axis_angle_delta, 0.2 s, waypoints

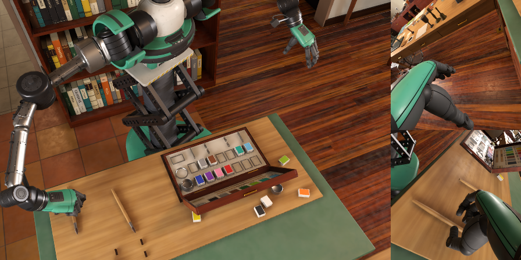R 276 -643 27, -1 0 -100, 40 92 -1, 12, tips 17 28 106, 17 66 107, 7 44 74, -10 40 66, -22 39 60. L 449 342 148, 1 0 -100, -100 -1 -1, 96, tips 15 12 123, 21 -106 124, 4 -106 125, -13 -107 122, -28 -104 102. Base. Camera 903 -722 1075, -42 44 -79, 72 69 0

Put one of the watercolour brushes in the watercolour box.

right position: 0.0 -0.1 -0.5; rotation: 0.17 -0.96 -0.22 0.1; gripper: 1.2; thumb: 0.0 0.0 0.0; index: 0.0 0.0 0.0; middle: 0.0 0.0 0.0; ring: 0.0 0.0 0.0; little: 0.0 0.0 0.0
left position: 0.0 0.0 0.0
